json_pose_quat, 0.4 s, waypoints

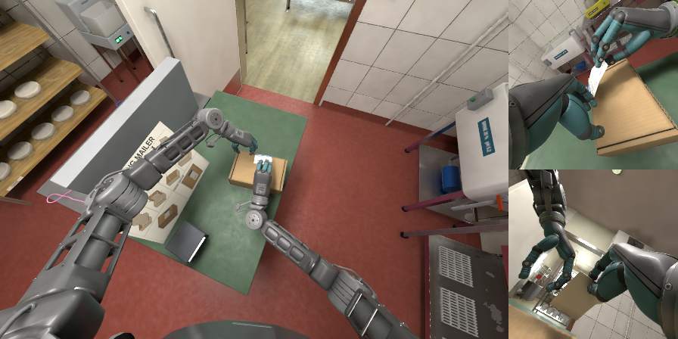R 527 -4 1040, 94 -10 -33, 33 -4 94, 0, tips 14 41 122, 22 51 125, 2 51 124, -12 48 122. L 594 78 1005, 1 -3 -100, -2 100 -3, 40, tips 15 -19 125, 21 -74 125, 4 -74 125, -13 -75 122. Base. Head 5 66. Camera 219 5 1663, 41 3 -91, 8 -100 0
{"right": {"position": [0.527, -0.004, 1.040], "rotation": [0.430, 0.607, 0.544, 0.388], "gripper": 0.000, "thumb": [0.014, 0.041, 0.122], "index": [0.022, 0.051, 0.125], "middle": [0.002, 0.051, 0.124], "ring": [-0.012, 0.048, 0.122]}, "left": {"position": [0.594, 0.078, 1.005], "rotation": [0.004, -0.010, 1.000, -0.013], "gripper": 0.040, "thumb": [0.015, -0.019, 0.125], "index": [0.021, -0.074, 0.125], "middle": [0.004, -0.074, 0.125], "ring": [-0.013, -0.075, 0.122]}, "base": [0.000, 0.000, 0.000], "head": [0.081, 1.152]}

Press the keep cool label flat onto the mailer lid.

{"right": {"position": [0.531, -0.006, 1.040], "rotation": [0.426, 0.612, 0.545, 0.383], "thumb": [0.019, 0.062, 0.112], "index": [0.020, 0.034, 0.116], "middle": [0.004, 0.042, 0.118]}, "left": {"thumb": [0.014, -0.019, 0.124], "middle": [0.003, -0.074, 0.125]}, "head": [0.071, 1.150]}
